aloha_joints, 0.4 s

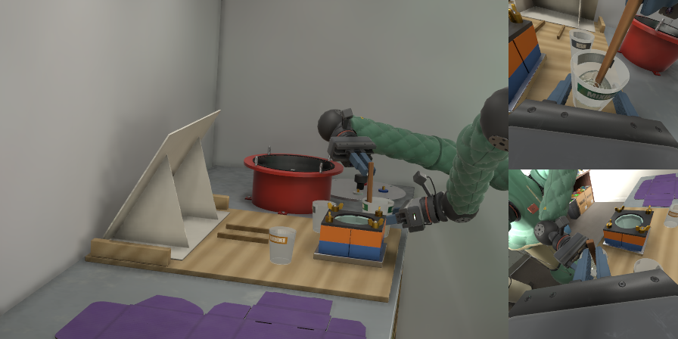R joints 55 82 -41 101 -25 90 -76, 617 -492 163, -18 91 -37, 98 19 0, 11. L joints 117 -15 -112 106 31 -72 -60, 600 -450 51, 82 -47 -32, -50 -87 0, 67. Torso joints 459. Base. Camera 1300 1447 576, -20 -96 -21, -98 19 7
[2.034, -0.264, -1.952, 1.852, 0.539, -1.257, -1.054, 0.61, 0.951, 1.427, -0.723, 1.754, -0.439, 1.576, -1.319, 0.10, 0.459, 0.000, 0.000, 0.000]

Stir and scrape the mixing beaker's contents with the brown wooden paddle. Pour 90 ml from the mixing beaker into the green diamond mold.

[2.033, -0.264, -1.954, 1.850, 0.538, -1.255, -1.055, 0.58, 0.918, 1.491, -0.722, 1.809, -0.403, 1.554, -1.351, 0.00, 0.459, 0.000, 0.000, 0.002]
